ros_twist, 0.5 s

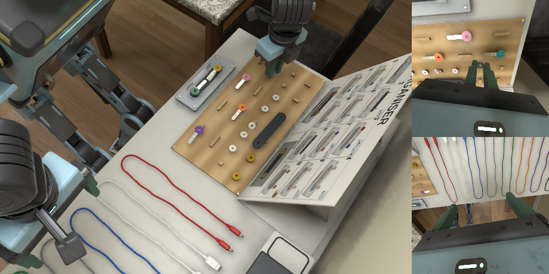R 425 -345 272, 0 1 -100, 0 -100 -1, 110. L 504 227 56, 1 0 -100, 37 93 0, 15. Base. Camera 660 -363 813, -23 40 -89, 84 53 2

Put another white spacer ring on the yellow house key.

right_twist: {linear: {x: 0.000, y: 0.000, z: 0.000}, angular: {x: 0.00, y: 0.00, z: 0.00}}
right_gripper: {position: 0.110}
left_twist: {linear: {x: -0.218, y: -0.065, z: 0.006}, angular: {x: -0.01, y: 0.00, z: 0.60}}
left_gripper: {position: 0.009}
cmd_vel: {linear: {x: 0.000, y: 0.000}, angular: {z: 0.000}}
